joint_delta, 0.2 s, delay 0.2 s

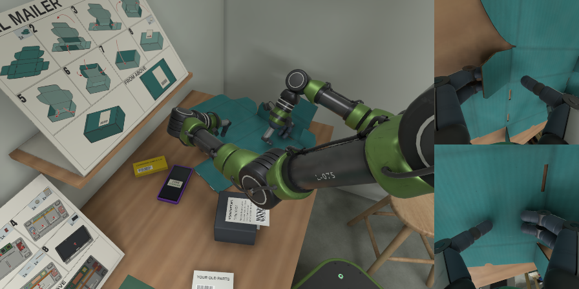R joints -9 18 79 38 -92 99, 568 -76 5, 1 -2 -100, 6 -100 2, 42, tips 0 -30 130, 12 29 131, -12 29 131. L joints 4 32 54 62 -86 79, 676 118 26, 13 -36 -92, 1 -93 37, 43, tips 0 31 130, 12 -29 130, -12 -29 130. Torso joints 578. Camera 62 541 740, 59 -41 -70, -58 -82 -1

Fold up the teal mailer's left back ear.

R494500486487512500513t500487505i500500500m500500500 L443497554497526572499t500500500i500500500m500500500
